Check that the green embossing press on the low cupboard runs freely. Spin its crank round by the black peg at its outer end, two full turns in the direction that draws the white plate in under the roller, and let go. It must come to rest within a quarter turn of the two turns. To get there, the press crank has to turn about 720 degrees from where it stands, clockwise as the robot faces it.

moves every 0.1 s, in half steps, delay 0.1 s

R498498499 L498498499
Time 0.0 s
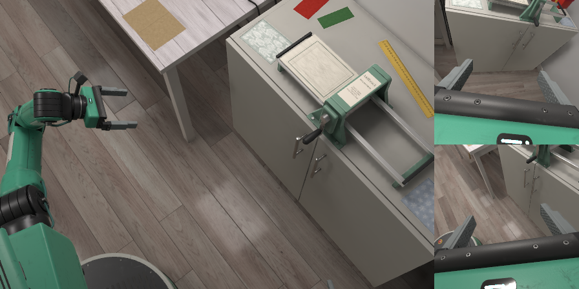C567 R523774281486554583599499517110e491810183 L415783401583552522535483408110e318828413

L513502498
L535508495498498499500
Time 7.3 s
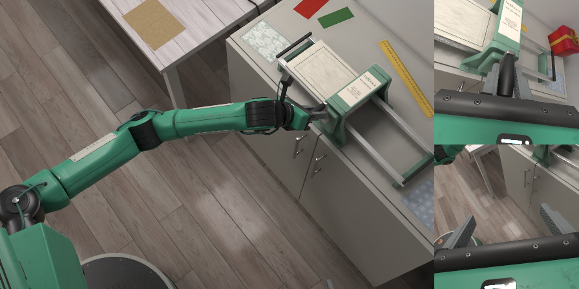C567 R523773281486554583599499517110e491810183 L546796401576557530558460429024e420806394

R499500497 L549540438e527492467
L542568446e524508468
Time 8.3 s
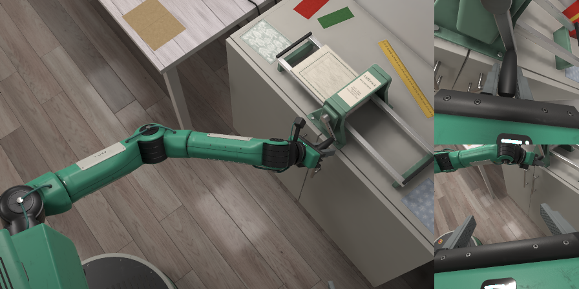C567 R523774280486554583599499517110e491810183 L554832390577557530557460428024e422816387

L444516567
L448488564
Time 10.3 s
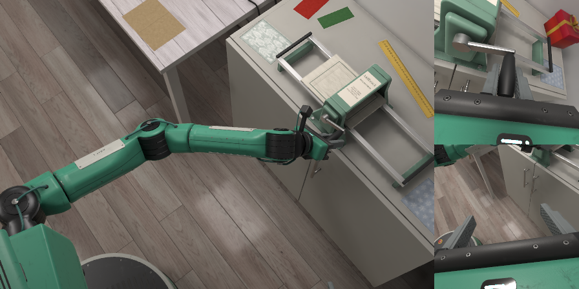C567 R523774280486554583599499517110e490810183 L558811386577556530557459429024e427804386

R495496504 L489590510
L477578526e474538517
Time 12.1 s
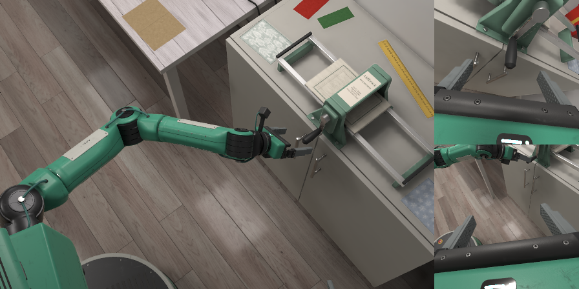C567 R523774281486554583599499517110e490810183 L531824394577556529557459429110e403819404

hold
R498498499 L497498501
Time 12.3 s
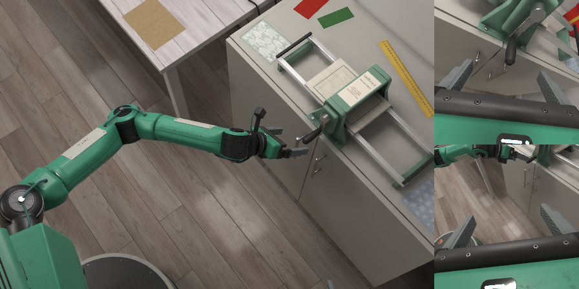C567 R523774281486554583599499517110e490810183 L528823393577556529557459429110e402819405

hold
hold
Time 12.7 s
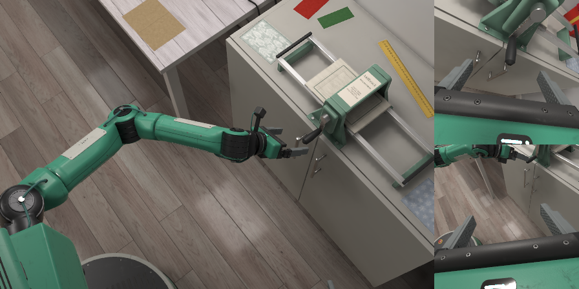C567 R523774281486554583599499517110e490810183 L528823393577557529557459429110e402819405

hold
hold
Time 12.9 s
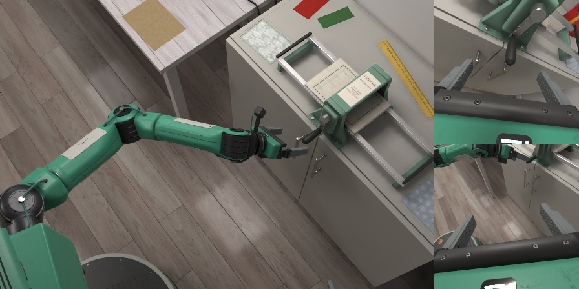C567 R523774281486554583599499517110e490810183 L528823393577557529557459429110e402819405

hold
hold
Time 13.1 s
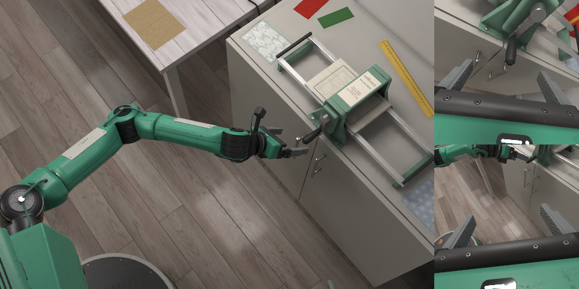C567 R523774281486554583599499517110e490810183 L528823393577557529557459429110e402819405

done
